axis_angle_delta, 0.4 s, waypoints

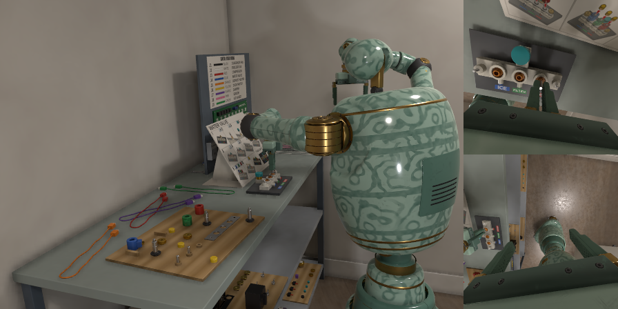R 408 -236 332, 0 0 -100, -57 -82 0, 110. L 583 45 71, 1 -1 -100, 60 -80 1, 7. Base. Camera -752 1056 537, 83 -51 -23, -53 -85 -6

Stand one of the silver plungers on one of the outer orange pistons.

right position: 0.0 0.0 0.0
left position: 0.0 0.0 -0.8; gripper: 0.0
base: 0.0 0.0 0.0
